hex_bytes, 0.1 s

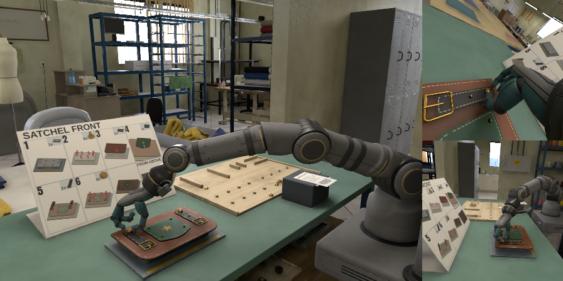R -205 404 719, -9 98 -17, -99 -7 11, 7, tips 15 25 91, 15 54 92, 6 36 61. Base. Camera 450, 0 24 97, 100 1 0

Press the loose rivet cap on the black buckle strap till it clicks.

800800800800800800E9A800800800800800800800801815800800800
